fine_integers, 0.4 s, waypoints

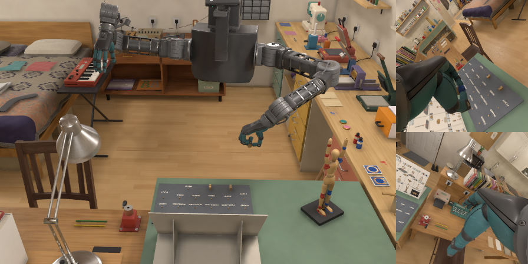R 478 -434 609, 0 0 -100, 100 0 0, 96, tips 15 -12 123, 21 106 124, 4 106 125, -13 107 122. L 539 191 311, 8 -3 -100, -2 100 -4, 8, tips 18 -27 106, 19 -55 108, 6 -44 71, -10 -41 63. Base. Camera 1866 241 1186, -84 -17 -52, -20 98 0
47834,-43420,60882,-22207,-22208,-12,9600,1496,-1207,12305,2111,10567,12423,396,10634,12532,-1254,10671,12162,53914,19067,31065,-307,30611,-526,753,1779,-2673,10639,1876,-5478,10754,623,-4375,7059,-983,-4125,6260,0,0,0

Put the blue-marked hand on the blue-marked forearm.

47835,-43421,60896,-22207,-22205,-6,9600,1492,-1200,12307,2112,10562,12425,393,10631,12533,-1256,10666,12164,55935,27114,37652,-5996,27436,-79,612,1749,-2771,10523,1874,-5294,10661,609,-4355,7095,-982,-4133,6261,3,3,-1
